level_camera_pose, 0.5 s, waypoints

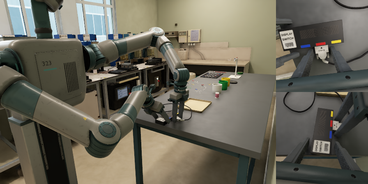R 117 441 950, 45 77 46, 71 0 -70, 77. L 209 450 971, -5 100 6, 70 -1 71, 53. Camera 465, -1 28 96, 100 5 0
R529610488545577546571500430077 L552612493495600506570499571053

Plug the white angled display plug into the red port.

R528608487545577546571500430088 L552610493495600506570499571065
